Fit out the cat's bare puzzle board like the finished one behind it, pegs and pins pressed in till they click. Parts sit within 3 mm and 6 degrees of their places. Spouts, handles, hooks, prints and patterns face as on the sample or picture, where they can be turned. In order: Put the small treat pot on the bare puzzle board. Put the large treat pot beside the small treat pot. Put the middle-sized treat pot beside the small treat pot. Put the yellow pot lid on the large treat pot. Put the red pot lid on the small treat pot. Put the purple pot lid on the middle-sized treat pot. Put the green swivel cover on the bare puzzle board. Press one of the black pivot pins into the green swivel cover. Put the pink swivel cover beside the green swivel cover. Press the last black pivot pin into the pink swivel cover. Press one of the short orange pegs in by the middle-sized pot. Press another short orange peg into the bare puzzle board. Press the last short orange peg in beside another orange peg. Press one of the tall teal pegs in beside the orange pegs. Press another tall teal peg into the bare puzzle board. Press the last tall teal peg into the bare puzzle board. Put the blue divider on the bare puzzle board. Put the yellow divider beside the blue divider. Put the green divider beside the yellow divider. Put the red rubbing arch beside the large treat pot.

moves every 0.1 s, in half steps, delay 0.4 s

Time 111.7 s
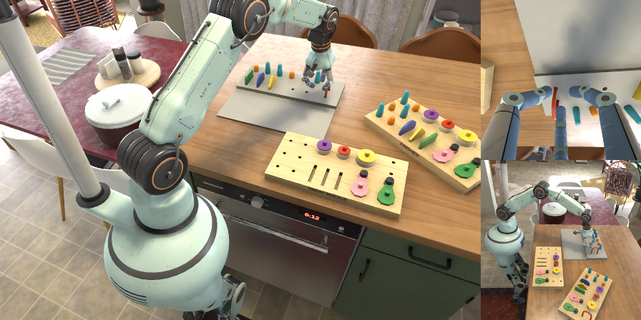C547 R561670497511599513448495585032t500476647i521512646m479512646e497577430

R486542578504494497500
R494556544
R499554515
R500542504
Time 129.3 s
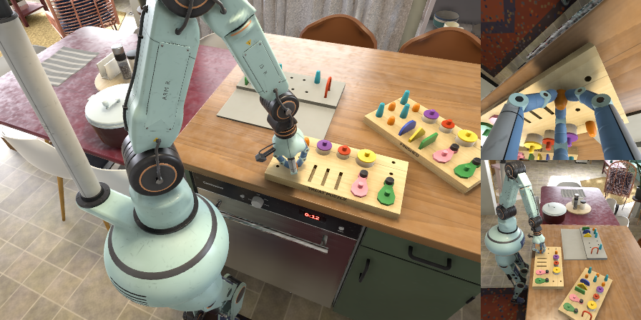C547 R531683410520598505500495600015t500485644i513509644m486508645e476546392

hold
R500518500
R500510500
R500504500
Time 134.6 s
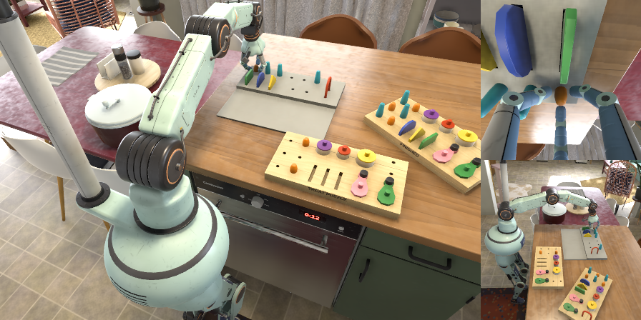C547 R507685552508597522436488576033t500475647i521512647m479512647e474603459

Rt500505500i495497500m505498500
Rt500501499i498499499m502499499
Rt500511495i486492492m514492492
R500500500t500515493i481489489m519489489
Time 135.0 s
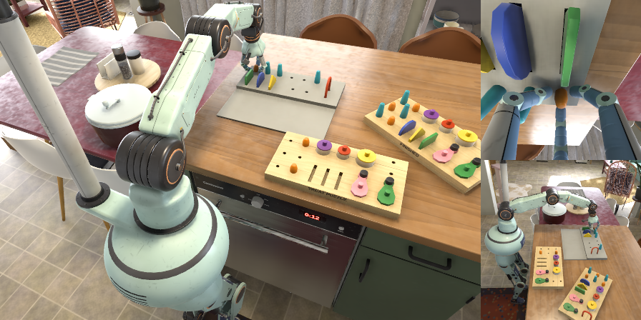C547 R507686552507597522436488576031t500477647i520512647m479512647e475603459

Rt500512495i485491492m515491492
R500496500t500515493i481489489m519489489
R500492500t500517491i479488486m521488487
R500480500
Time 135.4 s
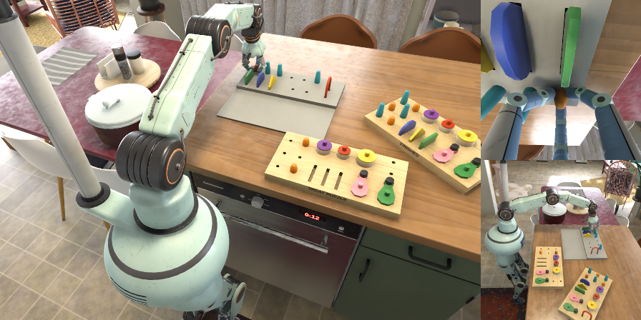C547 R507686552507597522436488576018t500482645i514508645m485509645e475603459

R501466498t500516492i480488487m520488488
R501448489500502500500
R504436475
R506434447500504500500
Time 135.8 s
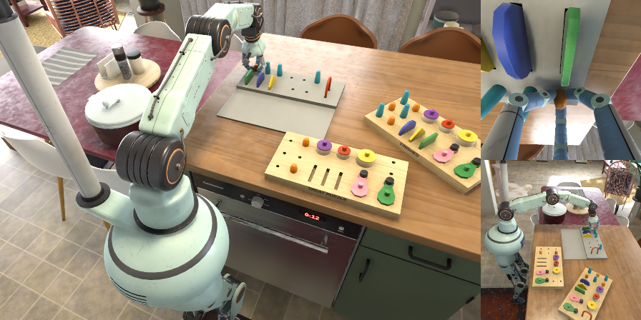C547 R507686552507597522436488576016t500484645i513508645m486508645e475603458

R511446420500508500500
R513464402497510501500
R514482395497512501500t500519490i478487485m522487485
R514496395497514501500
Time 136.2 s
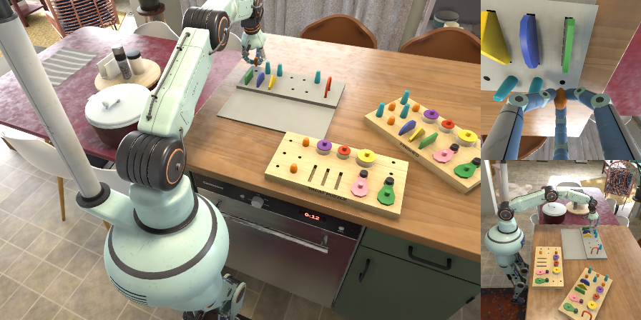C547 R508675550508597522436488576016t500484645i513508645m486508645e474595455

R515502394496516503500t500518490
R515504394496516503500m522487486
R514504395497514501500
R514506395497514501500
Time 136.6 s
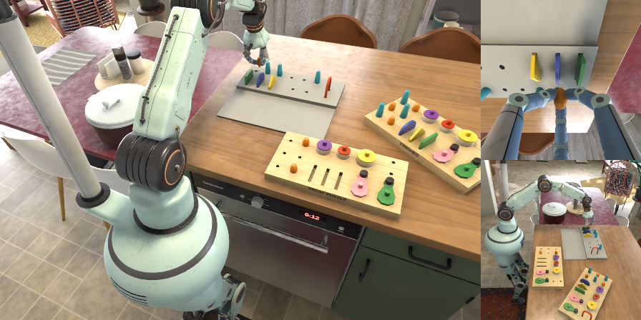C547 R511666531509597522442488580016t500484645i513508645m486508645e473573441

R514504395496514503500
R515504394496516503500
R516504396496516500500
R517504394496514500500
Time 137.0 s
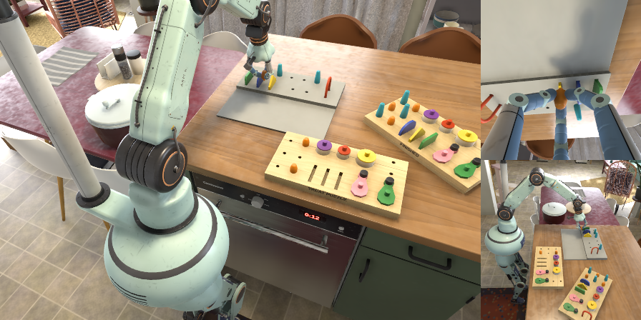C547 R514667507511597520452488587016t500484645i513508645m486508645e472560428

R514504395497514501500
R514506395497516501500
R516506396497514501500
R514506395497514501500
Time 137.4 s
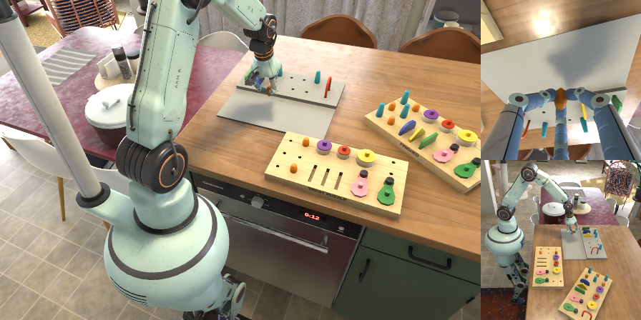C547 R518668484512598517462489592016t500484645i513508645m486508645e471552416

R513506397497514501500
R515510398497512501500
R516516401497510501500
R512526419497506501500i479487486m521487487
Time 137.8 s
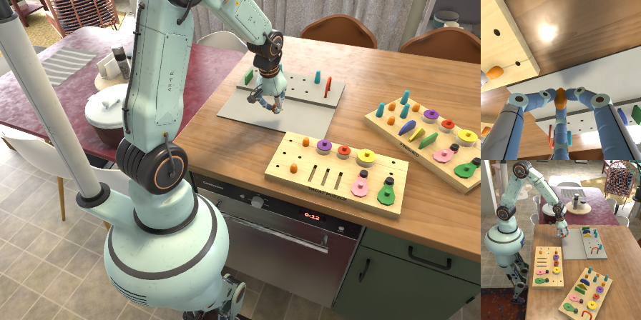C547 R521669461513598515472489595016t500484645i513508645m486508645e470547404

R509532437
R506534465497502501500
R504530484
R500518496498500499500
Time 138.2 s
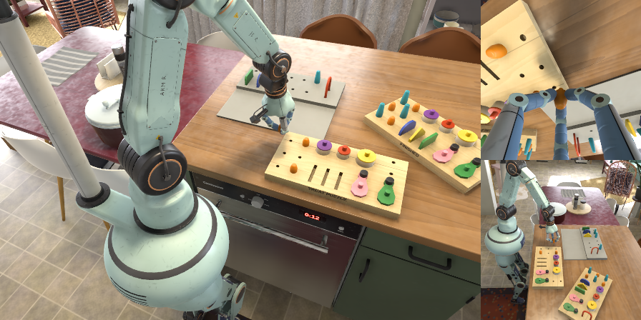C547 R524671438513598513481489598016t500484645i513508645m486508645e468544396

hold
Rt500517491i480487487m520488487
hold
hold
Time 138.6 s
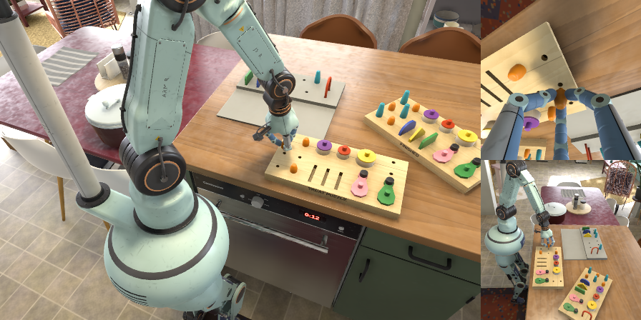C547 R526678429513598512483490598016t500484645i513508645m486508645e473545396

R502502501499500497500
R499504502497500496500
R499506502
R500508500499500497500i480488487
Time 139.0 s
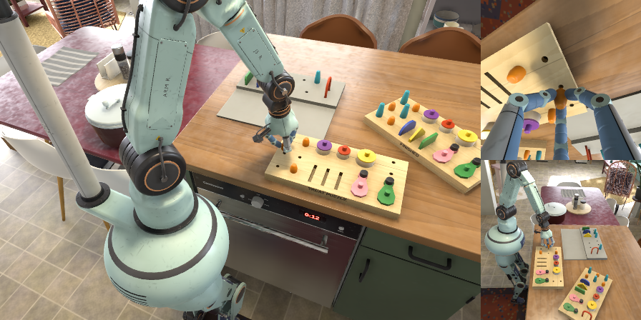C547 R526678429513598512483491598016t500484645i513508645m486508645e473545396

R500508500
R498510499500500500500
R498510499
R500510500
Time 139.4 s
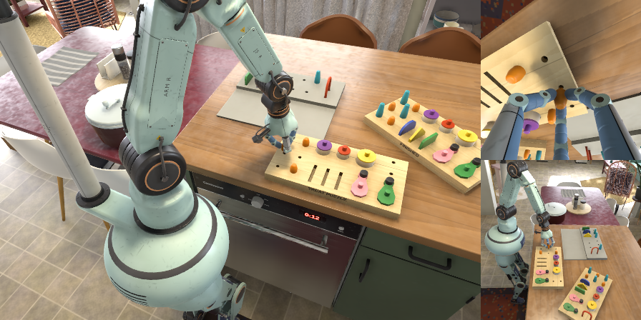C547 R526679429515598510483492598016t500484645i513508645m486508645e473545397

hold
hold
hold
R500506500t500525484i470482476m530482476
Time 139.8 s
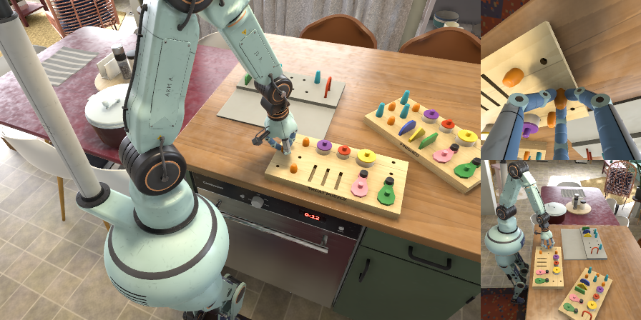C547 R526681429515598510483492598016t500484645i513508645m486508645e474546398

R500508500t500532478i464478466m536478466
R500512500t500532477i463478465m537478465
R500514500
R500518500
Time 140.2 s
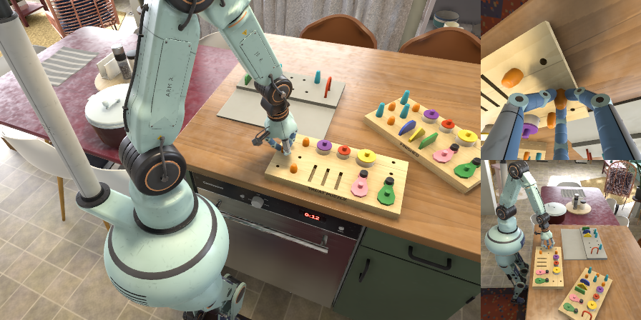C547 R526682429515598510483492598016t500484645i513508645m486508645e475546398

R500522500
R500522500
R500524500
R500526500
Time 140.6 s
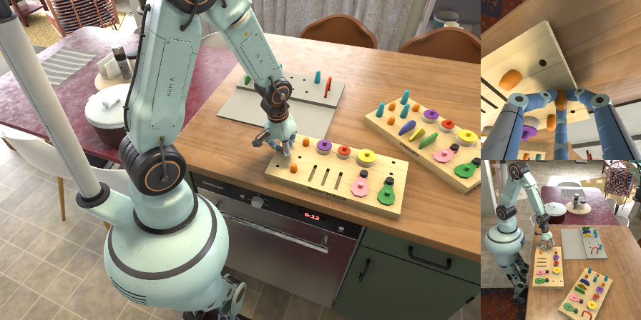C547 R526683429516598510483492598015t500485644i513508645m486509645e476547399

hold
R501518503t500530480
R501512503
R502506501
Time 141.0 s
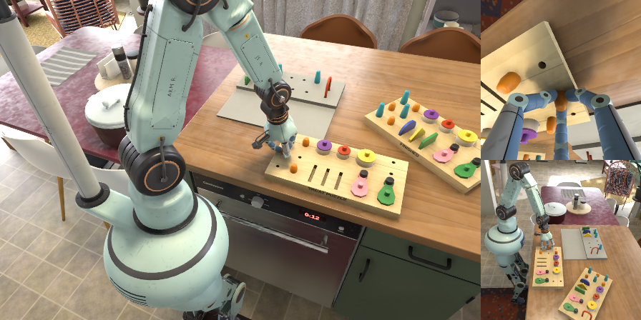C547 R525684429516598511483492598014t500486644i512509644m486509645e477547399

R502502501
R500500500
hold
R500502500
hold
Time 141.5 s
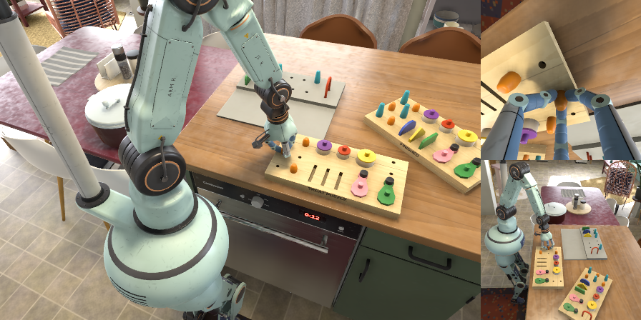C547 R525684429516598510483492598014t500485644i512509644m486509645e476547399

Rt500524485i470482476m530482476
Rt500509496i488493494m512493494
Rt500499500i501500500m499500500
Rt500497500i502501500m498501500
Rt500496500i503502500m497502500
hold
Rt500498500i502501500
hold
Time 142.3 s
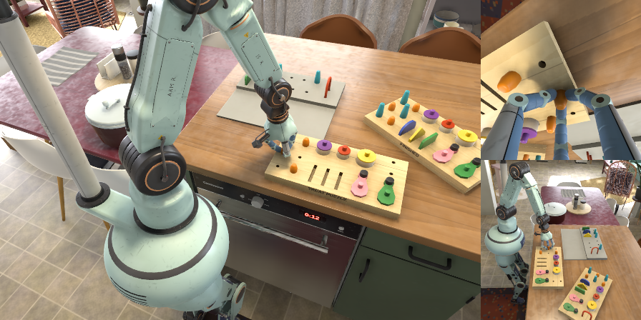C547 R525684429516598510483492598017t500484645i514509645m485509645e476547399

R500498500i502501500
R500486500
R501470503t500499501i503501501m499500500
R504452509t500497501i503501501m498501500
R511440523t500497501i503501501m497501501
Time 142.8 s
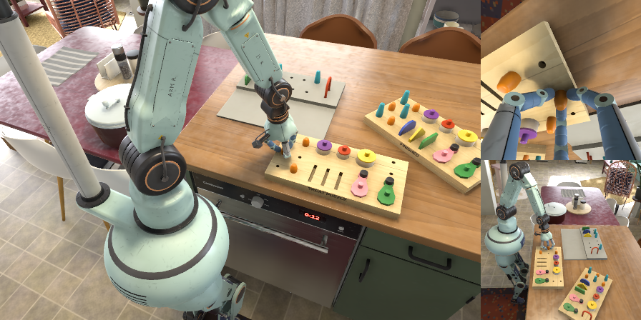C547 R525684429515598510483492598023t500480644i516510645m482511645e476547399

R522448554t500497501i503501501
R534464580503500499500
R540478594504500500500
R541486597504500500500
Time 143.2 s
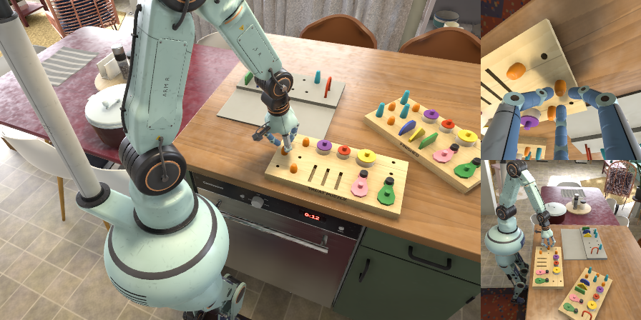C547 R526676431515598510483492598028t500478645i519511645m481511645e472545396

R543492598505500498500
R541496597506500496500
R541496597505498498500
R541494597507498499500
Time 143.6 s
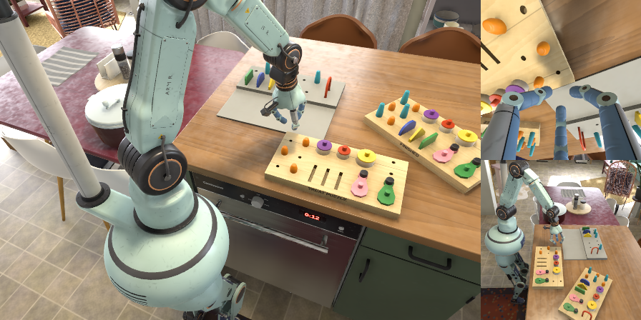C547 R534668448516598512483491598032t500476646i521512646m479512646e472546400

R543496598507500499500
R541496597506500496500
R541496597506500496500
R541494597507500499500
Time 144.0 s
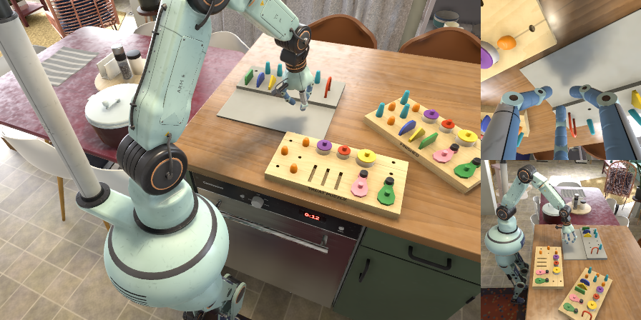C547 R543667470516598515482488598032t500476646i521512646m479512646e480553410

R543496598507500499500
R542498595506500496500
R540500598506500496500
R541506597505500498500
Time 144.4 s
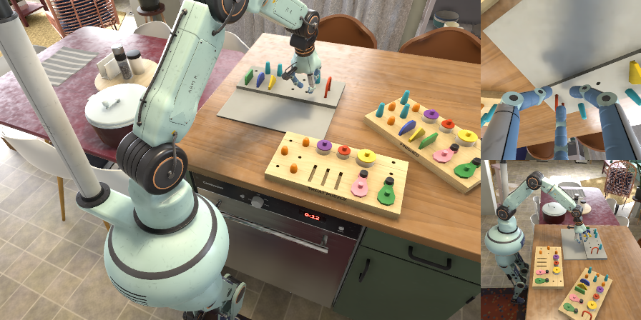C547 R552666491517597519482485597032t500476646i521512646m479512646e487562421

R540524589
R535544578504500497500
R521558547
R507562517
